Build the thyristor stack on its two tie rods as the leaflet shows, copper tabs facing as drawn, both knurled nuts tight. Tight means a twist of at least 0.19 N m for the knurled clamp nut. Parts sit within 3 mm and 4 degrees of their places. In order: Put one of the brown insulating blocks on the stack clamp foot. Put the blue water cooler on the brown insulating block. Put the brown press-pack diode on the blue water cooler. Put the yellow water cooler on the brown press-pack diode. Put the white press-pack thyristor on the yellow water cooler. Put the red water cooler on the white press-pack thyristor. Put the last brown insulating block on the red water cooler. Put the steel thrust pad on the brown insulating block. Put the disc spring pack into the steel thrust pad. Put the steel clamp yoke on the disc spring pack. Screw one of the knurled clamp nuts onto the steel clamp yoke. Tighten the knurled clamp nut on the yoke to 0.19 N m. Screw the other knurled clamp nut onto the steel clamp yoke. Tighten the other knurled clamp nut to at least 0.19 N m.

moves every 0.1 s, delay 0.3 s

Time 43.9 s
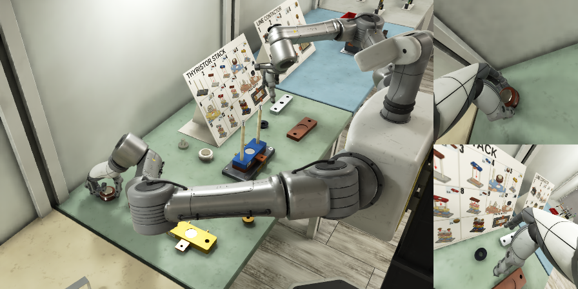C539 R544710592500600500493500600098t509493634i525604637m507609635r489543571e627652598 L407744492500600499599500486045t514480634i526419635m506419635r489456568e461670406

L501498499t505455484m500524492r500499497
L501493499t504455483r500499497
L501486500t504455483
L506476502500501500500t504455483r500499498
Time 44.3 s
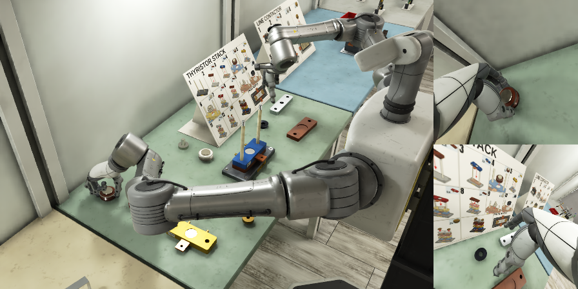C539 R544710592500600500493500600098t509493634i525604637m507609635r489543571e627652598 L407744492500600499599500486045t513480634i526419635m506419635r489456564e461670406

L513467503t504455483
L525461508500503500500t504455483r500498499e499478499
Re496500500 L538459513500504500500t504455483e499477500
L545459515500505500500t504455483e499479502
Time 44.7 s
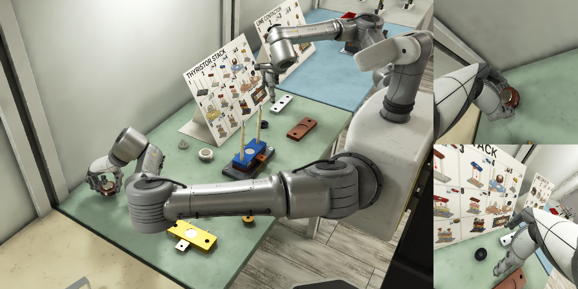C539 R544710592500600500493500600098t509493634i525604637m507609635r489543571e627652598 L408737493500600499599500485045t514480634i526419635m507419635r489455561e461667405

L549461516500506499500t504455483e500481505
L550463517500506499500t504455483e500482509
Re497504500 L551465517499506499500t504455483e501481515
L552465518499506499500t504455483
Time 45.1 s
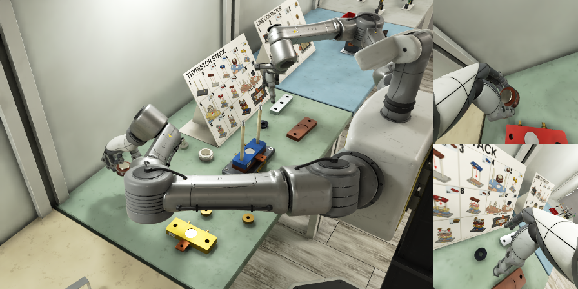C539 R544710592500600500493500600098t509493634i525604637m507609635r489543571e627652598 L425720499499600500598501479045t514480634i526419635m507419635r489453560e461658403

L553467518499506499500t504455483
L554466519500506499500t504455483
L555468518500506500500t504455483e504481527
L555470519500507500500t504455483e506480531
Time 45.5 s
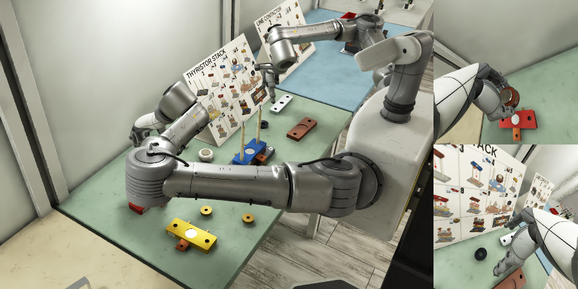C539 R544710592500600500493500600098t509493634i525604637m507609635r489543571e627652598 L447705506499600500595501470045t514480634i526419635m507419635r489453560e461650408

L555472519499507499500t504455483
L556473518499506499500t504455483
L557473519500506499500t504455483
L557475519500507499500t504455483
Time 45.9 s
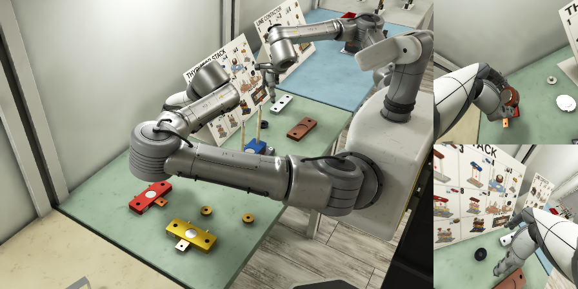C539 R544710592500600500493500600098t509493634i525604637m507609635r489543571e627652598 L470692515499600500592501461045t514480634i526419635m507419635r489453560e463641418

L557478519499507499500t504455483e516481539
L558482519500507500500t504455483e519483541
L557487518500506500500t504455483e521487541
L549497515500506499500t504455483e519495536
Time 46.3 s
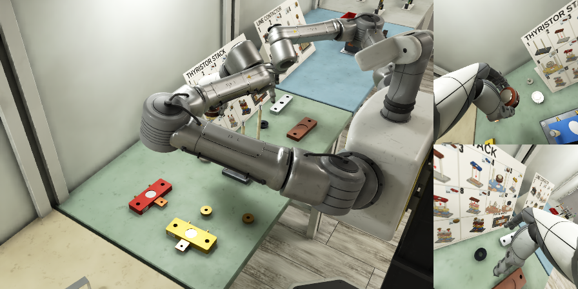C539 R544710592500600500493500600098t509493634i525604637m507609635r489543571e627652598 L495682523500600500588500452045t514480634i526419635m507419635r489453560e467634434

L540506512500505499500t504455483e518492528
L526518507500503499500t504455483e513494519
L515529503t504455483e506506514
L506542500501501500500t504455483e498524511
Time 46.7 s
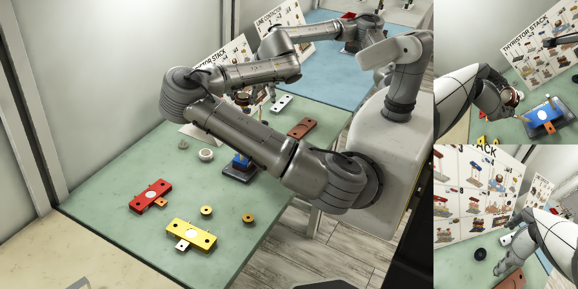C539 R545710593500600500493500600098t509493634i525604637m507609635r489543571e627652598 L518679531500600500583500445045t514480634i526419635m507419635r489453560e476628451

L501554499t504455483e495536510
R500499499 L499559499t504455483e495541509
L500559498t503455483e498542509
L501552498t503455483e499538507
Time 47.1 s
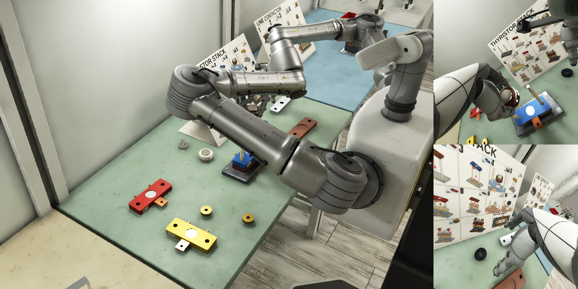C539 R545710592500600500493500600098t509493634i525604637m507609635r489543571e627652598 L524695533499600500582500443045t514480634i526419635m507419635r489453560e479630458

L501542498t503455483e500532505
L500529498t503455483e499522502
L499517498t503455483
L500506498t503455483
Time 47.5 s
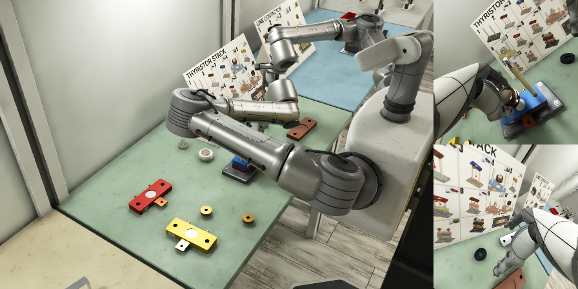C539 R544710593500600500493500600098t509493634i525604637m507609635r489543571e627652598 L524719534500600499582500443045t514480634i526419635m507419635r489453560e478647462

Lt503455483
Lt503455483
Lt503455483
Lt503455483
